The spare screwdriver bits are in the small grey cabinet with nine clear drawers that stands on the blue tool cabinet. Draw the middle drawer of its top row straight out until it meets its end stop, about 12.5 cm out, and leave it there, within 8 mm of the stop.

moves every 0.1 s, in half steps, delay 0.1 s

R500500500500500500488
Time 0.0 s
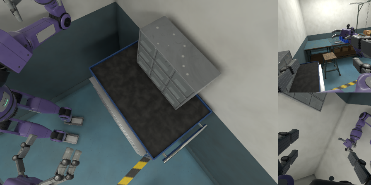C570 R446621253529507595405517528128e393693183 L419603360549507413414489450128e393682426

R508506507499500496500
R524516518496502486476
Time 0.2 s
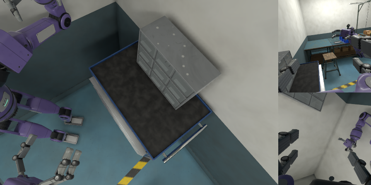C570 R446621254529507595406518528128e394693184 L419603360549507413414489450128e393682426

R540528532493504477500
R553536544493504468471
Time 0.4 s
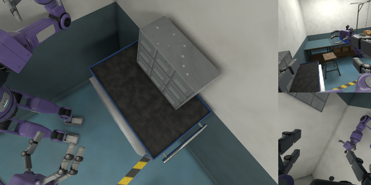C570 R451624257531507595408527528105e395695186 L419603360549507413414489450128e393682426

R561540551492506466500
R563540552490508465487
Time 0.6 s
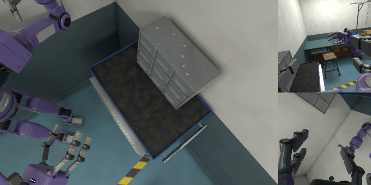C570 R457629263533505594413540529092e398699191 L420603360549507413414489450128e393682426

R563540554491508463500
R565540554491508463483
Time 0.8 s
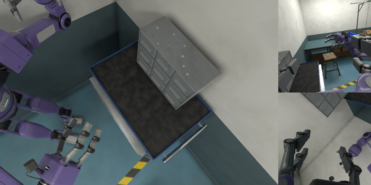C570 R464633269537504593420552529080e400703196 L419603360549507413414489450128e393682426

R566540557488510465500
R565540559488512467484e518526550
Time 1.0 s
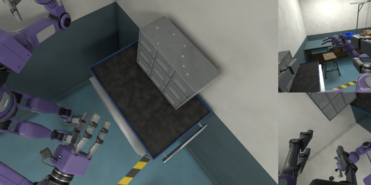C570 R474639277541502591432567529065e402705201 L420603360549507413414489450128e393682426

R565538559488514467500
R565536561488514467484
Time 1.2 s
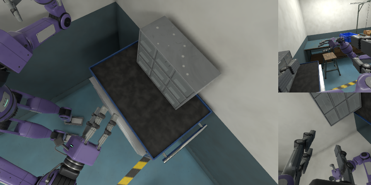C570 R479642282544501590439574529056e404708207 L420603360549507413414489450128e393682426

R564536562487516469500
R565534567485516468483
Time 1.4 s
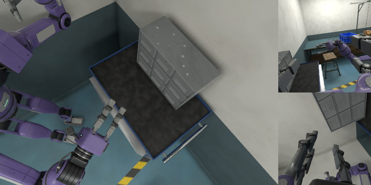C570 R486646289549500587451582528044e406710212 L419603360549507413414489450128e393682426

R564532569484518470500
R564530569484520472500e520510557
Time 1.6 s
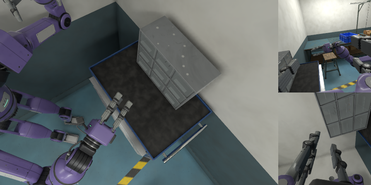C570 R493649297554499584462589525032e408711217 L419603360549507413414489450128e393682426

R563528571483522474500e520508561
R563526573481522475500e522502562
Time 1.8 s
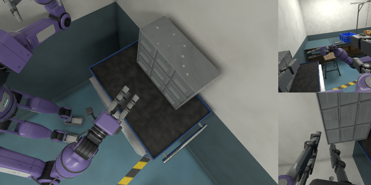C570 R500652305560498580474594522032e411712224 L419603360549507413414489450128e393682426

R563524573480524477500e522500568
R562522575480524479500e522498576
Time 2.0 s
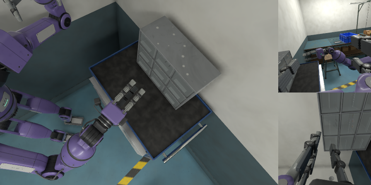C570 R509656315568498573487598515032e413711231 L419603360549507413414489450128e393682426

R557520571481524481500
R551516563481524486500
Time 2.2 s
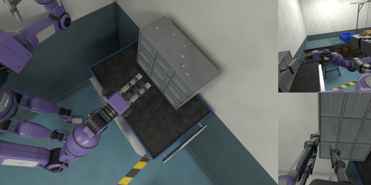C570 R515658323574499567494600508032e415711240 L420603360549507413414489450128e393682426

R540514551484520491500
R531508541488516492500
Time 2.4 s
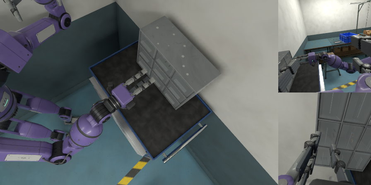C570 R519659328578500562498600503032e417710247 L420603360549507413414489450128e393682426

R519506525491510495500
R508502509
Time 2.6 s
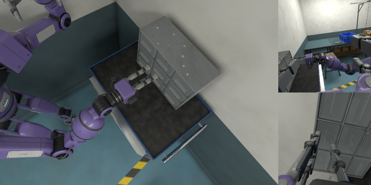C570 R521659330580500560500600500032e418709251 L420603360549507413414489450128e393682426

R503502499500502500500
hold
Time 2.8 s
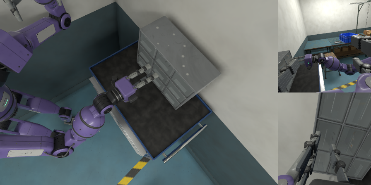C570 R521659330580500560500600500032e417709252 L419603360549507413414489450128e393682426

hold
R513500512
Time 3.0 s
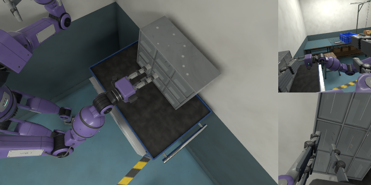C570 R521659330580500560500600500032e417709252 L419603360549507413414489450128e393682426

R533502529
R545502542
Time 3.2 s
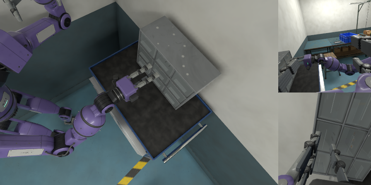C570 R526660334580500560500600500032e419707254 L419603360549507413414489450128e393682426

R545500542
R536500532
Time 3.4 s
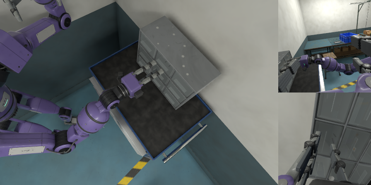C570 R530660338580500560500600500032e422703258 L420603360549507413414489450128e393682426

R525500521
R515498511
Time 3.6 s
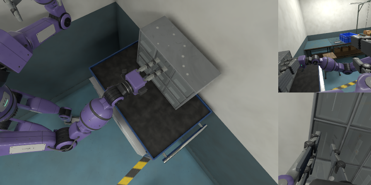C570 R533660341580500560500600500032e423701260 L419603360549507413414489450128e393682426

hold
hold
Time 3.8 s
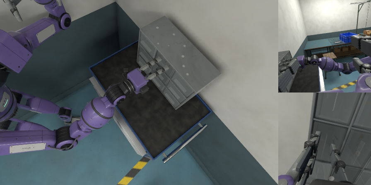C570 R533660341580500560500600500032e424700260 L420603360549507413414489450128e393682426

R501500498500500500468
hold
R500500500
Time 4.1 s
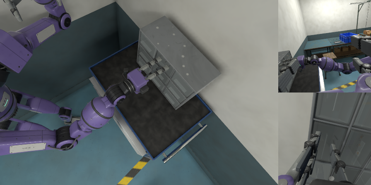C570 R533660341580500560500600500032e424700260 L419603360549507413414489450128e393682426

hold
hold
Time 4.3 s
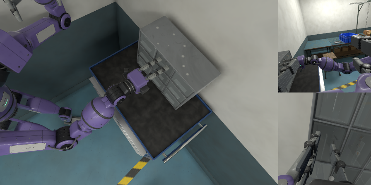C570 R533660341580500560500600500029e424700260 L419603360549507413414489450128e393682426

hold
hold
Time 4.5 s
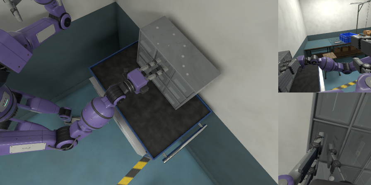C570 R533659341580500560500600500003e424700260 L419603360549507413414489450128e393682426

hold
hold
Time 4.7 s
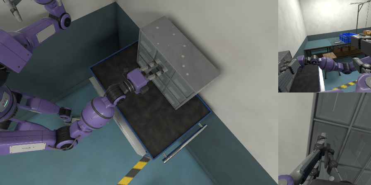C570 R533659341580500560500600500003e424700260 L419603360549507413414489450128e393682426

hold
R488502490
R473502479
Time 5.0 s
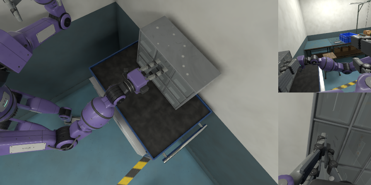C570 R532659340580500560500600500003e423701260 L420603360549507413414489450128e393682426

R458502468
R448502460
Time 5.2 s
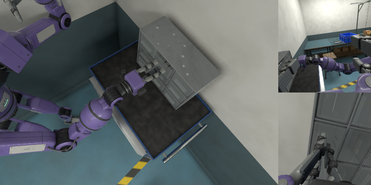C570 R528659337580500560500600500003e421704257 L419603360549507413414489450128e393682426

R441502454e465546470
R439502453
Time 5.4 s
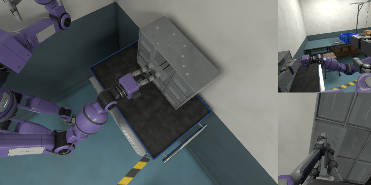C570 R521659332580500560500600500003e418709254 L419603360549507413414489450128e393682426

R444502457
R453502464
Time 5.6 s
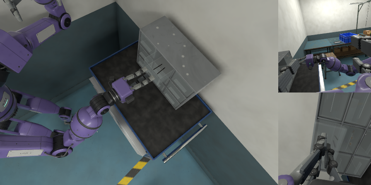C570 R515659327580500560500600500003e414713250 L419603360549507413414489450128e393682426

R465502472
R474502481
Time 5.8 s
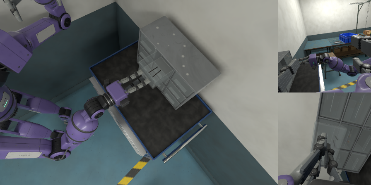C570 R510659323580500560500600500003e412716247 L419603360549507413414489450128e393682426

R483502486
R488502490
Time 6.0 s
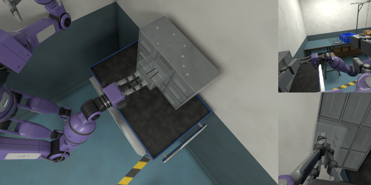C570 R508659322580500560500600500003e411717246 L420603360549507413414489450128e393682426

hold
hold
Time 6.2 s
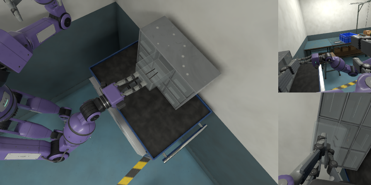C570 R508659322580500560500600500003e410717246 L420603360549507413414489450128e393682426

hold
R494502494499500502520
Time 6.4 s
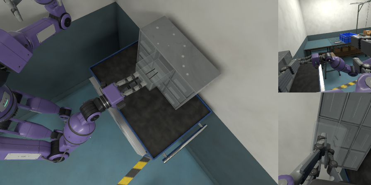C570 R508659322580500560500600500003e411717246 L420603360549507413414489450128e393682426

hold
hold
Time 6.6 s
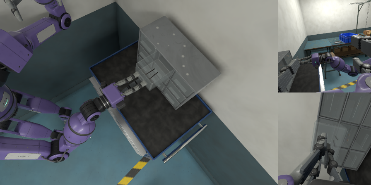C570 R508660322580500560500600500005e411717246 L420603360549507413414489450128e393682426

R495500496
hold
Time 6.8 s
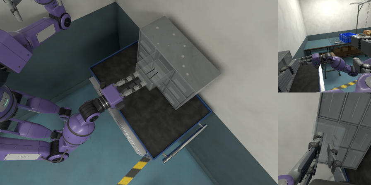C570 R507660321580500560500600500026e410717245 L419603359549507413414490450128e393682426

hold
R493500496500500500538
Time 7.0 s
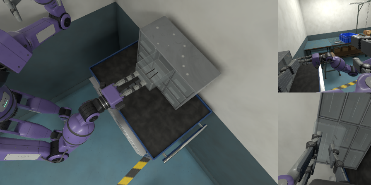C570 R508660322580500560499600500026e410717246 L420603360549507413414489450128e393682426

R478498483
R467500473500500500540
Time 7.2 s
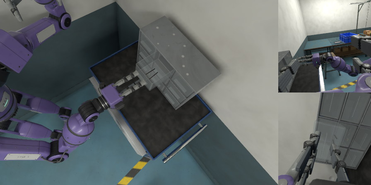C570 R505660320580500560500600500050e409718244 L420603360549507413414489450128e393682426

R461500471500500500540
R462500473500500500540
